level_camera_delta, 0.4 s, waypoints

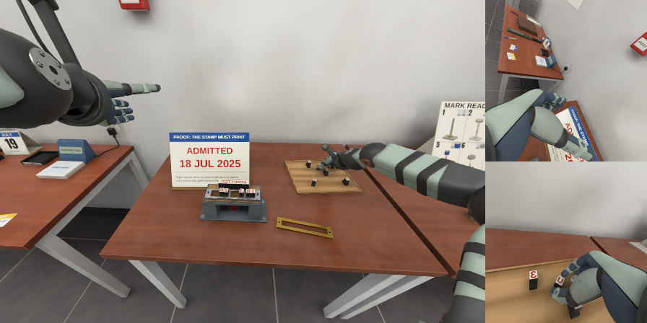R 342 445 549, -41 84 37, 67 0 74, 14, tips 13 21 105, 13 58 105, 5 36 62, -8 34 55. L -200 94 320, 38 22 90, 87 -42 -26, 81, tips 13 10 103, 18 -89 104, 3 -89 105, -11 -90 102. Base. Camera 475, 0 61 79, 100 0 0

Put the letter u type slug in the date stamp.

R500500500499500499490t500508500i500493500m501500500r500500500 L499500500500500500500 B500500500
